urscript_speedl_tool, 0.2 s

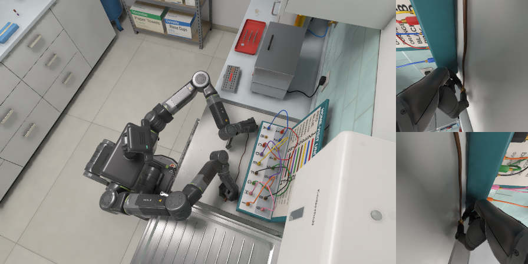R 55 1214 198, -36 57 -74, 90 0 -44, 1, tips 19 35 107, 18 58 108, 7 44 63, -10 41 57, -21 41 52. L 212 1215 633, 20 58 79, -97 0 25, 1, tips 19 -35 107, 19 -58 108, 7 -44 64, -10 -41 57, -22 -41 52. Base. Camera 1222, -6 90 43, 100 7 0

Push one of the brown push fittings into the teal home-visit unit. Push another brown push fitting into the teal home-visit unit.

speedl(in_tool([-0.002, 0.000, -0.001, 0.00, 0.00, 0.00]), a=5) # right
rq_move(254) # right
set_thumb([-0.008, -0.035, 0.023]) # right
set_index([-0.008, 0.030, 0.023]) # right
set_middle([0.000, 0.000, 0.000]) # right
set_ring([0.000, 0.000, 0.000]) # right
set_little([0.000, 0.000, 0.000]) # right
speedl(in_tool([-0.002, 0.001, 0.001, 0.00, 0.00, 0.00]), a=5) # left
rq_move(254) # left
set_thumb([-0.008, 0.040, 0.030]) # left
set_index([-0.007, -0.036, 0.025]) # left
set_middle([0.000, -0.003, -0.005]) # left
set_ring([0.000, -0.003, -0.006]) # left
set_little([-0.001, -0.003, -0.007]) # left
set_base([0.000, 0.000, 0.00])
